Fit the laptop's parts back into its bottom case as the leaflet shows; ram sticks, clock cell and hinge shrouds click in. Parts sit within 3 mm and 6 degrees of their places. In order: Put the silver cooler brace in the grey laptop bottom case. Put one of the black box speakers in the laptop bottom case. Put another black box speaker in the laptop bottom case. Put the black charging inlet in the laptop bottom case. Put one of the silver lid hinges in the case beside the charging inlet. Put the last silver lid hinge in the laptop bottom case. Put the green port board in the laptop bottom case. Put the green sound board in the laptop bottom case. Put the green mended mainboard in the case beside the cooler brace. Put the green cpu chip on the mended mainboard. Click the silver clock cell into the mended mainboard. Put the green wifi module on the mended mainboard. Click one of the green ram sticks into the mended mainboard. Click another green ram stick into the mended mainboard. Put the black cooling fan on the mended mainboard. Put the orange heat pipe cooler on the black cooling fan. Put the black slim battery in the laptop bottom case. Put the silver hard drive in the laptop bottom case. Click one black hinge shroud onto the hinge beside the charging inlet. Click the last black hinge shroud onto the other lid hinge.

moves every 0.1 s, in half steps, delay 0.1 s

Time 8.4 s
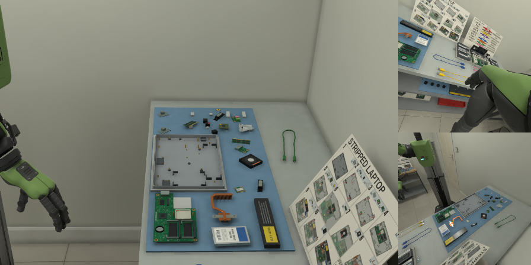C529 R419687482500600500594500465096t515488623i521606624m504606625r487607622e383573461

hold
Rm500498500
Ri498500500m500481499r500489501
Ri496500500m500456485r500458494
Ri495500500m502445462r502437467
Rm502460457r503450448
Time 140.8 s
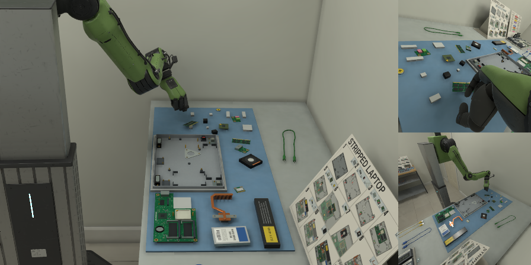C529 R491732704513598513558503419007t518532607i518563608m506544574r490540566e461674646

R500500498
hold
hold
hold
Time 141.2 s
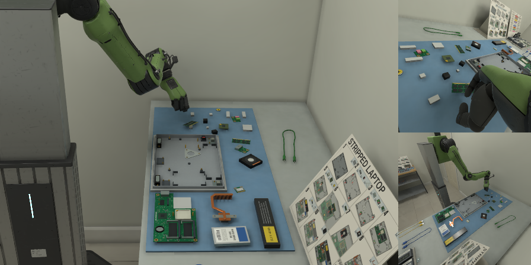C529 R491732704513598514558504419007t518532607i518563608m506544574r490540566e461674646

hold
R502500498500498500500t500499500
R516504491504490496500t499491501i499508499
R535506480510478490500
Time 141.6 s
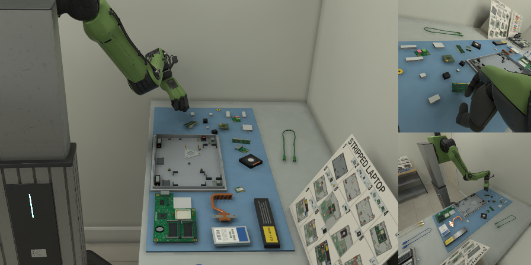C529 R492732703513598515561504421010t518529607i517565608m506544574r490540566e462674644

R554508467513462487500
R564506457513452485500t500498499
R568504451511444483500
R567500449505440484500
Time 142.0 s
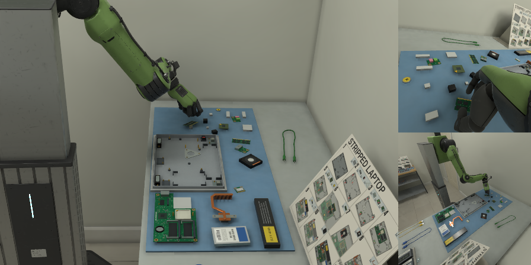C529 R505734696517594528583502445019t517523607i517571607m506544574r490540566e474669624

R565498449499438486500
R562496451493438488500
R558496451485440489500
R556496451480442491500
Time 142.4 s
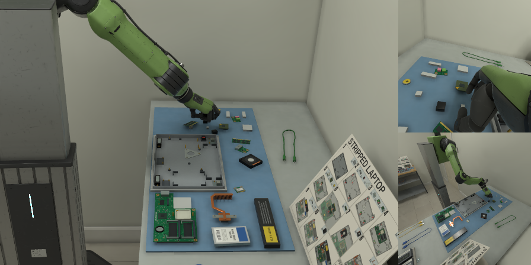C529 R519733685512595530599491487019t517523606i517571607m506544574r490540566e488653610

R554498451476442491500
R552498450472444493500
R551502448470446495500
R553504445468446494500
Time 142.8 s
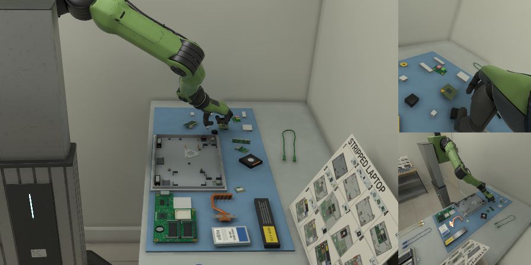C529 R528733676508598518596487525019t517523606i517571607m506544574r490540566e496640607

R557508439466446496500
R559510433466448496500
R560512427468450498500
R554510427474454499500
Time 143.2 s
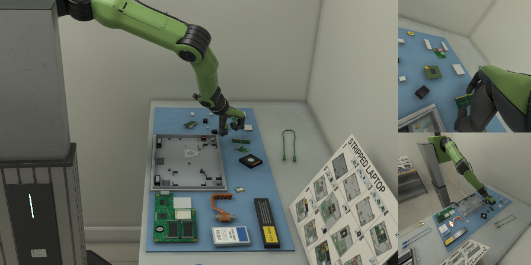C529 R541735662508600496578496562019t517523606i517571607m506544574r490540566e501629609

R543506438480466499500
R528504455488478499500
R515502475494488500500
R507500488498494500500
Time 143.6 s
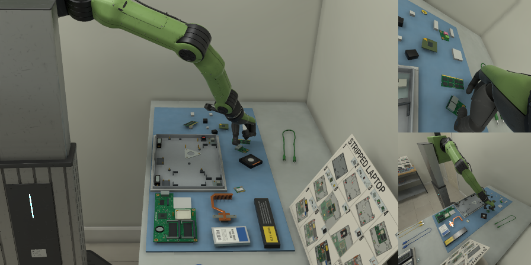C529 R549736650511598486562504578019t517523606i517571607m506544574r490540566e501628607

hold
hold
hold
R492506504
R486514507502500498500
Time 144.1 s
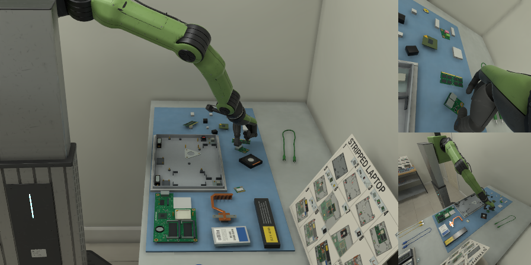C529 R550736649511598485561505579019t517523606i517571607m506544574r490540566e501628607

R486522509504500498500
R490524508504500498500
R494520504502500498500
R498516502502500498500
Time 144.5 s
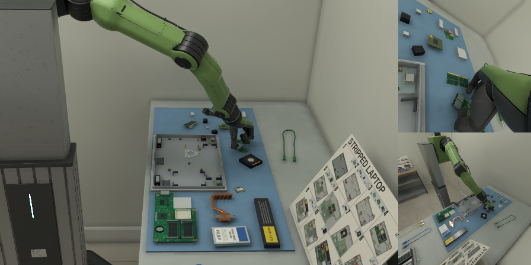C529 R547740651512599488561502579019t517523606i517571607m506544574r490540566e498633604

hold
R500504500
R500500500
hold
